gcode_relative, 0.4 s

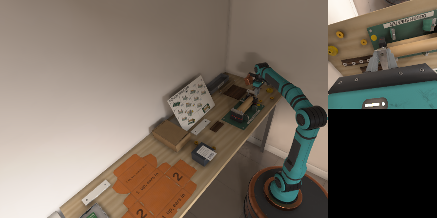R 375 -485 152, 0 0 -100, 33 94 0, 23. Base. Camera 349 1047 1269, 39 -66 -64, -90 -41 -13

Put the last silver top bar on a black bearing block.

G91 G1 X0.3 Y0.3 Z-11.7 A0.0 B0.1 C-0.5 S17.2
